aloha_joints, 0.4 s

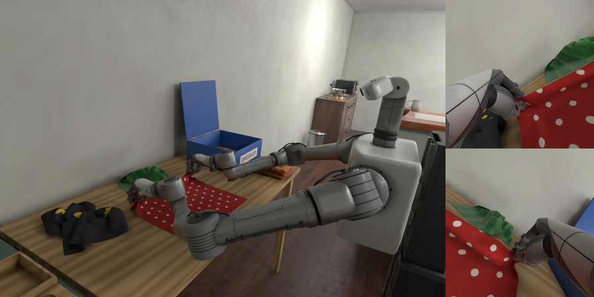R joints 58 40 -70 75 -2 -44 89, 875 -182 832, 52 0 -85, 85 0 52, 0, tips 17 44 135, 26 56 136, 8 58 135, -12 51 131. L joints 57 40 -69 75 -2 -44 88, 874 188 832, 52 0 -85, -85 -1 -52, 0, tips 19 -50 132, 26 -61 136, 7 -59 136, -11 -53 132. Torso joints 623. Base. Camera 62 974 1426, 46 -84 -31, -86 -50 7
[1.003, 0.697, -1.198, 1.314, -0.035, -0.773, 1.533, 0.00, 0.019, -0.050, 0.132, 0.026, -0.061, 0.136, 0.007, -0.059, 0.136, -0.011, -0.053, 0.132, 1.020, 0.697, -1.227, 1.305, -0.032, -0.762, 1.554, 0.00, 0.017, 0.044, 0.135, 0.026, 0.056, 0.136, 0.008, 0.058, 0.135, -0.012, 0.051, 0.131, 0.623, 0.000, 0.000, 0.000]

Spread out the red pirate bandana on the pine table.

[1.039, 0.709, -1.242, 1.340, 0.168, -0.812, 1.432, 0.00, 0.023, -0.082, 0.112, 0.020, -0.035, 0.124, 0.006, -0.045, 0.129, -0.011, -0.054, 0.132, 1.054, 0.709, -1.269, 1.334, 0.169, -0.794, 1.458, 0.00, 0.024, 0.088, 0.109, 0.019, 0.030, 0.123, 0.006, 0.045, 0.128, -0.012, 0.052, 0.131, 0.623, 0.000, 0.000, 0.000]
